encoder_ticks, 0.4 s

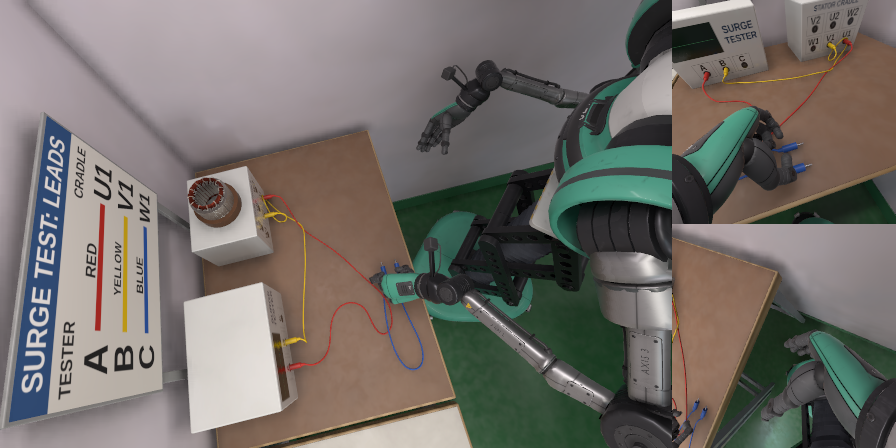R joints -8 16 -18 122 33 -80 81, 340 -25 943, -15 85 -51, 64 -31 -71, 96, tips 15 -12 123, 21 106 124, 4 106 125, -13 107 122, -28 104 102. L joints -58 40 13 130 -2 -38 97, 277 338 886, 32 -35 -88, -68 -73 4, 15, tips 17 -26 107, 17 -68 108, 6 -43 74, -10 -40 66, -21 -39 59. Torso joints 396. Base. Camera 238 531 1751, 25 -26 -93, -85 -53 -9
1952,2226,1845,3432,2420,1134,2974,96,15,-12,123,21,106,124,4,106,125,-13,107,122,-28,104,102,1383,2505,2197,3533,2020,1619,3153,15,17,-26,107,17,-68,108,6,-43,74,-10,-40,66,-21,-39,59,396,0,0,2048

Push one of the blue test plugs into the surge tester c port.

1952,2225,1845,3433,2419,1134,2975,96,15,-12,123,21,106,124,4,106,125,-13,107,122,-28,104,102,1360,2482,2196,3513,1974,1684,3139,15,17,-26,106,17,-68,108,6,-44,74,-10,-40,65,-21,-39,59,396,0,0,2048
